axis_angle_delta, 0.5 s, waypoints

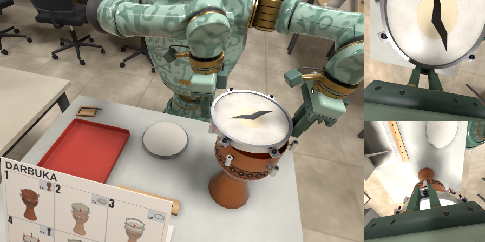R 484 118 353, -1 14 -99, -100 -1 0, 20. L 481 330 351, 0 -13 -99, -100 -1 1, 20. Base. Camera 895 136 732, -68 -13 -72, -24 97 5

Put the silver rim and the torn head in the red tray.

right position: -0.1 0.4 0.1; rotation: 1.00 0.06 -0.08 0.8; gripper: 0.0
left position: 0.0 -0.5 0.1; rotation: -0.87 0.20 -0.44 0.8; gripper: 0.0
base: -0.1 -2.2 -0.1
